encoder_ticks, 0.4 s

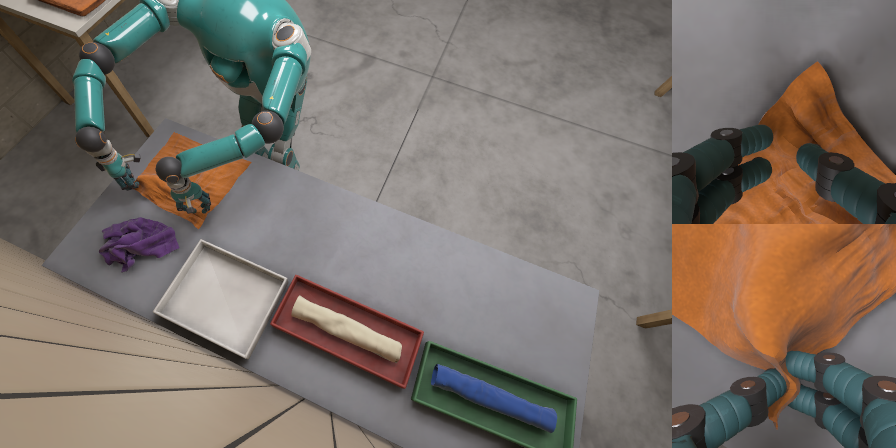R joints 108 38 -80 55 94 -85 -5, 644 -122 50, 0 0 -100, 71 71 0, 0, tips 0 -6 143, 12 7 145, -12 7 145. L joints 103 42 -71 62 -94 88 -4, 632 139 45, 1 1 -100, 68 -73 0, 14, tips 0 17 145, 12 -15 147, -12 -15 147. Torso joints 409. Base. Camera 940 769 1116, -39 -15 -91, -42 91 2
3276,2482,1142,2672,3116,1086,1990,0,0,-6,143,12,7,145,-12,7,145,3217,2522,1236,2753,984,3049,1997,14,0,17,145,12,-15,147,-12,-15,147,409,0,0,2048

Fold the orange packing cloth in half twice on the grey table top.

3276,2482,1142,2671,3116,1086,1990,0,0,4,138,12,-1,141,-12,-1,142,3220,2510,1234,2731,983,3047,1966,27,0,24,145,12,-23,147,-12,-22,147,409,0,0,2048
